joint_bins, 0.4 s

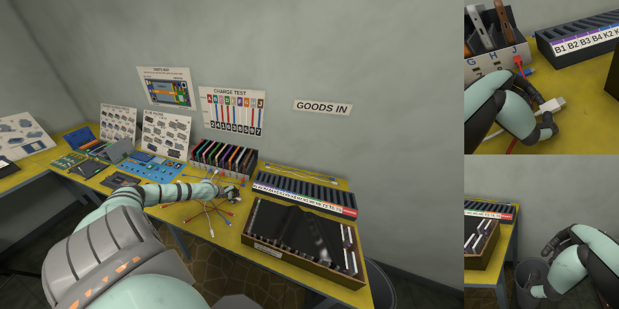R joints -6 51 12 129 91 -77 59, 377 -289 1014, 2 57 -82, 100 -4 0, 14, tips 14 21 91, 14 58 91, 6 37 62. L joints 6 63 -33 86 66 -14 51, 443 398 800, 22 -53 -82, -93 -38 0, 5, tips 16 -25 91, 16 -48 93, 5 -36 58. Torso joints 318. Base. Head 44 35. Camera 84 61 1462, 56 57 -60, 69 -72 -4

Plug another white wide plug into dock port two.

128 128 128 128 128 128 128 43 128 128 128 128 128 128 128 128 128 121 143 137 144 132 122 137 0 127 134 132 127 123 133 128 128 126 128 128 128 128 128 128
